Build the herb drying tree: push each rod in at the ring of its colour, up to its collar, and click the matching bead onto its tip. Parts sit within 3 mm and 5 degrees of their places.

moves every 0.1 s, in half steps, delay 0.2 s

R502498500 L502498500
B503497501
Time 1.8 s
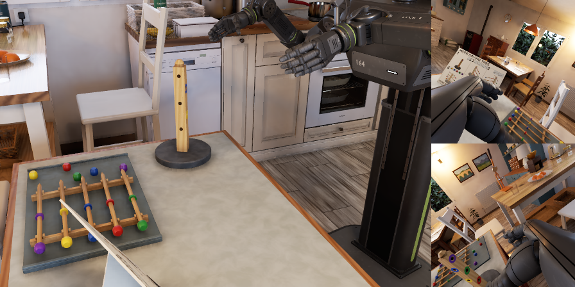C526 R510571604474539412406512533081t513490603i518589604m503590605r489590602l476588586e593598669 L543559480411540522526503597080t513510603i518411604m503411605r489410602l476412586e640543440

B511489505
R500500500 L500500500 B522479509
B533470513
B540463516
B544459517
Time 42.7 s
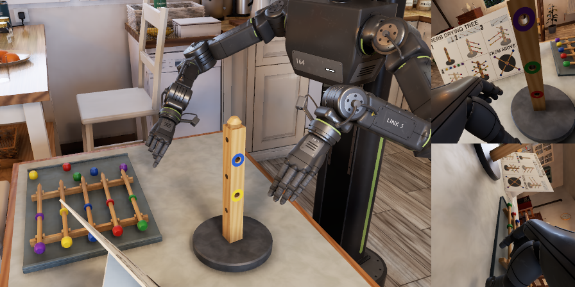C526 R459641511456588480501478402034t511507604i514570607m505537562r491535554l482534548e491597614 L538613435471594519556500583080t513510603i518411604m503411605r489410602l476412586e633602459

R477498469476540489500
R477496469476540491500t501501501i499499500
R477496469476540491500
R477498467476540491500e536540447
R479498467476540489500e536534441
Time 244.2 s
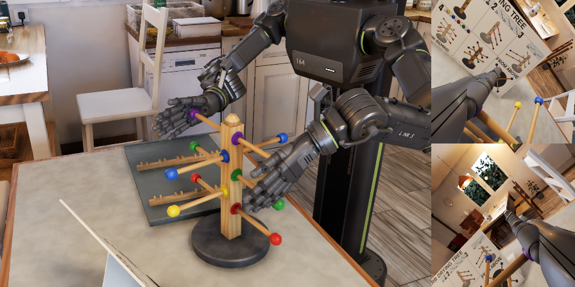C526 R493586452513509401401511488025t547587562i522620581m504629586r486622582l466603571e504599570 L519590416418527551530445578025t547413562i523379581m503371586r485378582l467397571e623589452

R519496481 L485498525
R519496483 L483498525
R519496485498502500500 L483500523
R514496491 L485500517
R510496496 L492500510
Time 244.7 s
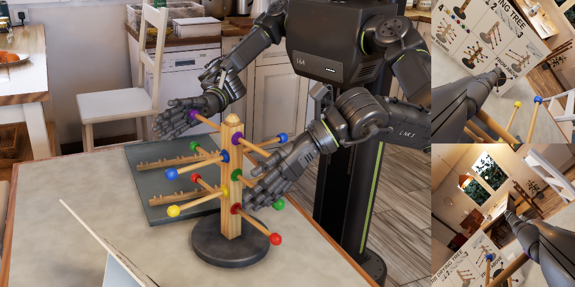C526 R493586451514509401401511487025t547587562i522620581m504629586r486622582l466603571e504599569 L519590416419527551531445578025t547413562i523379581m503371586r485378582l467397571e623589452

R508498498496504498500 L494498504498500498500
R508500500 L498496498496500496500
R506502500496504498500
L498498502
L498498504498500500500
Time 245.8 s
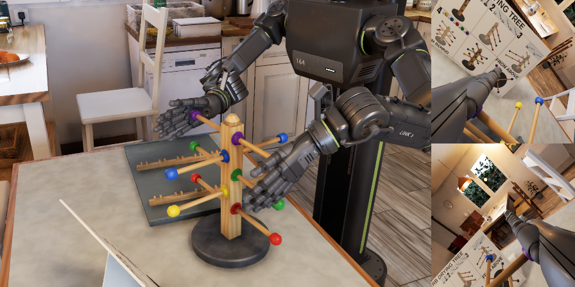C526 R494587451512507401401512489025t547587562i522620581m504629586r486622582l466603571e506600569 L519590415420529552531446578025t547413562i523379581m503371586r485378582l467397571e622589451

Re498496498
hold
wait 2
R502496504
R500498506
R498498510 L498498504
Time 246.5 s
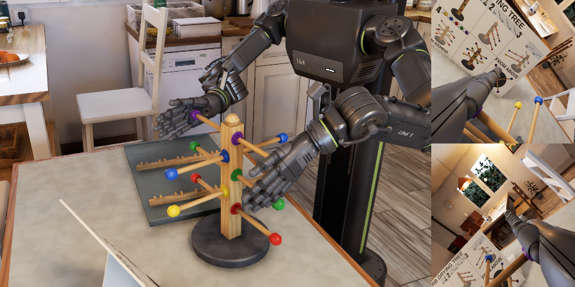C526 R493587452512507401401512489025t547587562i522620581m504629586r486622582l466603571e505600570 L519590415420529552531446578025t547413562i523379581m503371586r485378582l467397571e622589451

R493498514 L502498500
R489498518 L506498492
R481504529500502498500 L517498479
R477514537502500494500 L527502467498498502500
R477534533508500490500e483502531 L531520463496498508500
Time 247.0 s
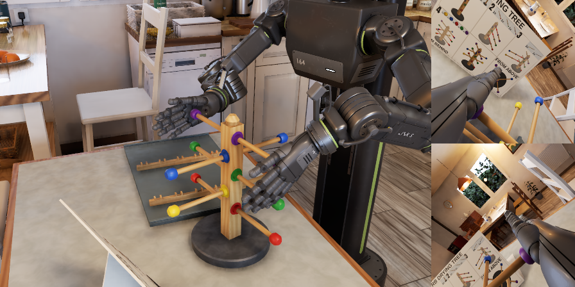C526 R492587454512507401401512489025t547587562i522620581m504629586r486622582l466603571e503601573 L519590414420529552531446578025t547413562i523379581m503371586r485378582l467397571e622589451

R483552523513498484500e487500522 L527540471491498514500
R490566512517498483500e496502510 L519558485489498520500
R494570504517498481500e502504502 L510570496487498524500
R500570498517498481500e504502494 L502574508485498525500
R504564490515500483500e509500486 L493570518487496524500
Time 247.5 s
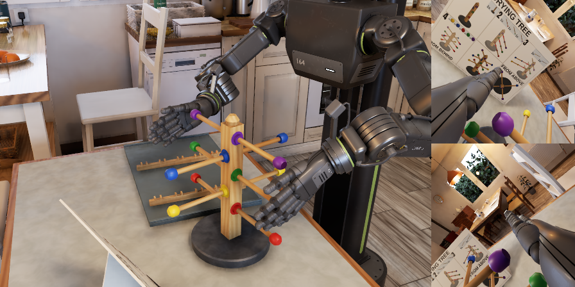C526 R488596459513513402403522490025t547587562i522620581m504629586r486622582l466603571e502602577 L524597408417524550535453581025t547413562i523379581m503371586r485378582l467397571e626594454

R517546479511500486500 L485550531489496518500
R523526469506500492500 L476528539
R521510475 L481510533
L489500520500500502500
hold
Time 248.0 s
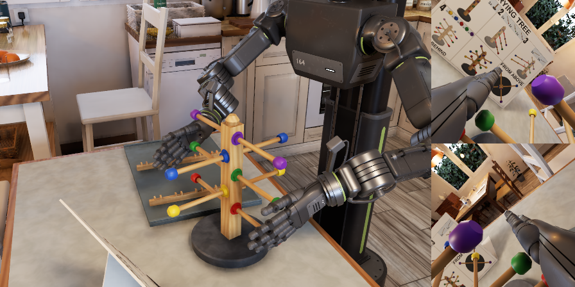C526 R491608454516520403406533492025t547587562i522620581m504629586r486622582l466603571e505602572 L521609412413517547539464585025t547413562i523379581m503371586r485378582l467397571e627603459

hold
hold
R506498494 L496498508
R513498486 L489498514498500500500
R513498484 L487498518
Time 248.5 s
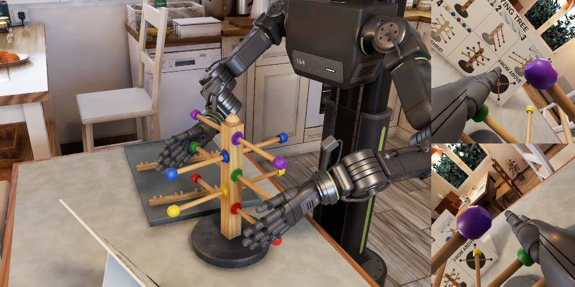C526 R492608453516520403406533492025t547587562i522620581m504629586r486622582l466603571e505602572 L520609414413516547539464585025t547413562i523379581m503371586r485378582l467397571e627603460

R510498488 L489498516
R512498488 L491498516
R515498485 L489498520
R519498483 L487498524
R519498481 L483500525
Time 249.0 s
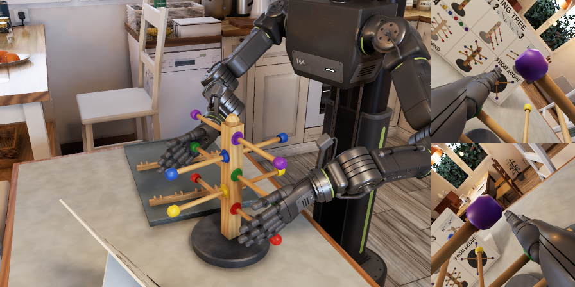C526 R493608451515521403406533492025t547587562i522620581m504629586r486622582l466603571e507602569 L519609416413517546539465585025t547413562i523379581m503371586r485378582l467397571e627604460

hold
hold
R516496489498500500500 L487502518
R512496494 L492502510
R510498498498504498500 L494500502498500498500
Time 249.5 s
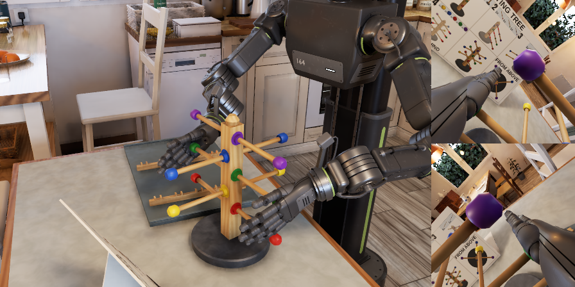C526 R493609451517521404406533491025t547587562i522620581m504629586r486622582l466603571e507602569 L519609416413517547540465585025t547413562i523379581m503371586r485378582l467397571e627603460

R508500500496508498500e508504492 L496498498498502496500
R508500500e508504492 L496498498
L498498502498500498500
hold
L498498506
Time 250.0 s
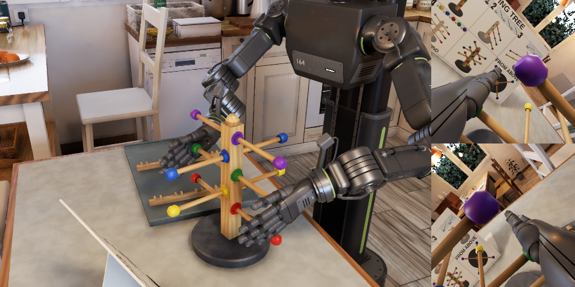C526 R494609451514519403406534493025t547587562i522620581m504629586r486622582l466603571e507603570 L519609415415518549540465585025t547413562i523379581m503371586r485378582l467397571e626603459

hold
R502496502
R500496504 L496500510
R498494508 L494502512
R496496512
R496496512 L498500506
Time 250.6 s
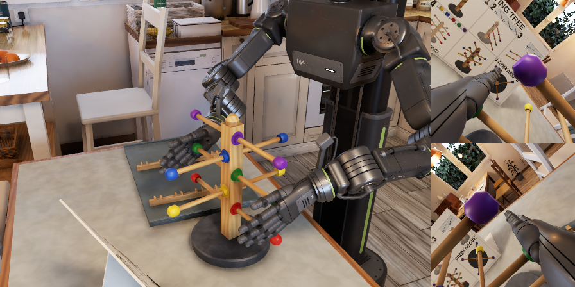C526 R493609451514519403406534493025t547587562i522620581m504629586r486622582l466603571e507603570 L519609415414519548540466585025t547413562i523379581m503371586r485378582l467397571e626603459

R495498514 L502498500
R491498518 L508498492
R481504529500500498500 L517500479
R472514539502500494500 L527504467498500502500
R477534535506498490500e483500529 L529520465496500508500
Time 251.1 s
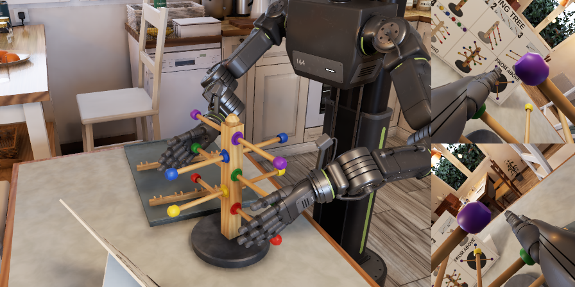C526 R491608455514519403406534493025t547587562i522620581m504629586r486622582l466603571e506604573 L519609414414519548540466585025t547413562i523379581m503371586r485378582l467397571e626603459

R483554523511498484500 L525538473491498514500
R492568512513498480500 L517556487487498520500
R494574504515498479500 L510566496483496521500
R500574498515498479500 L504570508483496523500
R506568490515498481500e509494476 L497566518485496521500
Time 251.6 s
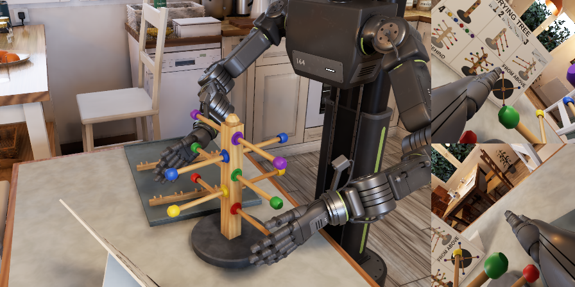C526 R488620459518524405411545495025t547587562i522620581m504629586r486622582l466603571e504605577 L524618408412513547543476587025t547413562i523379581m503371586r485378582l467397571e623609464

R517550479511498486500 L485548531489498516500
R525528469506498492500 L478528539494498510500
R521512475 L481508531
R513502486
hold
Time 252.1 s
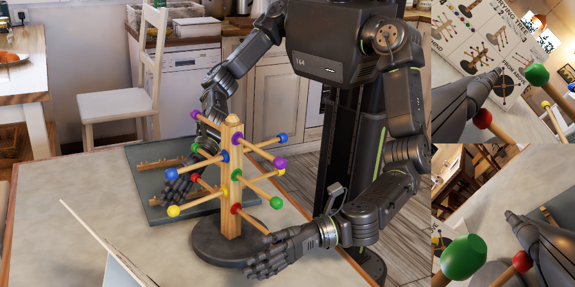C526 R491631454522529407416554497025t547587562i522620581m504629586r486622582l466603571e508604570 L521627413410507544543487589025t547413562i523379581m503371586r485378582l467397571e618618472

hold
hold
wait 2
R508496496502500500500 L494500510
R512496490502500502500 L487502516502502502500
R514496489 L485502517
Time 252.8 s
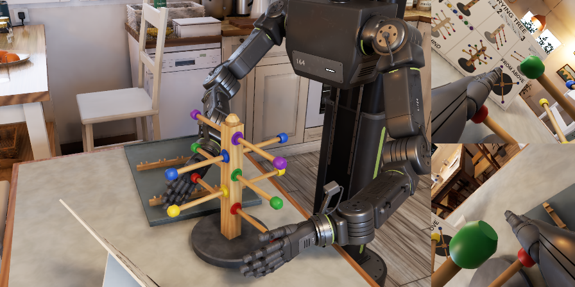C526 R492631453522529407416554497025t547587562i522620581m504629586r486622582l466603571e508604569 L520627414410507544543487590025t547413562i523379581m503371586r485378582l467397571e618618473

R512496490 L489500516
R510496490 L491498516
R512498488 L489498520e502500500
R515498485 L487498524
R517496485 L485498525
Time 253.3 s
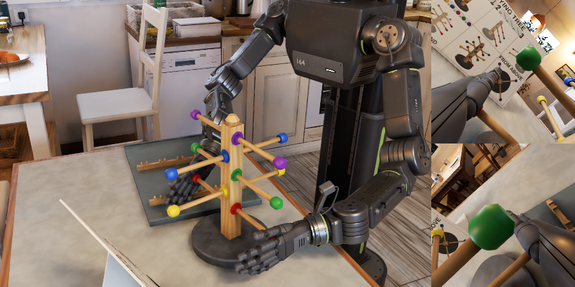C526 R493631451521530407415553498025t547587562i522620581m504629586r486622582l466603571e510604567 L519628416411505545544487589025t547413562i523379581m503371586r485378582l467397571e617619473

R519496483 L483498525500500500500
R519494485 L483500521
R514494491 L487500516
R510494496500502500500 L492500510
R508496498498504500500 L494498502500500500500
